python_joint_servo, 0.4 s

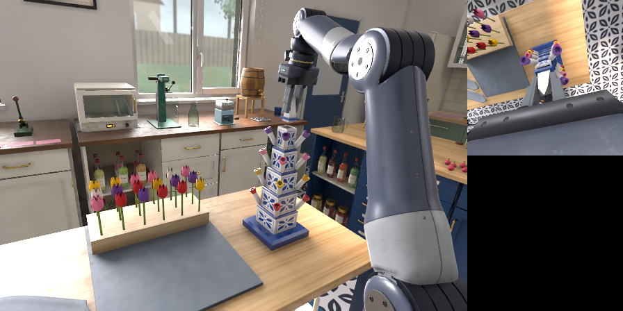R joints 27 34 37 3 103 -21, 540 -230 422, 14 0 -99, -8 -100 -1, 22. Torso joints 584. Base. Camera -6 386 553, 75 -57 -34, -59 -80 5
arm.servo_j([0.473, 0.588, 0.639, 0.059, 1.790, -0.372])
arm.gripper.move(0.022)
torso.move(0.584)
base.move(0.000, 0.000, 0.000)

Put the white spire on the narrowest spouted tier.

arm.servo_j([0.468, 0.587, 0.640, 0.059, 1.790, -0.367])
arm.gripper.move(0.010)
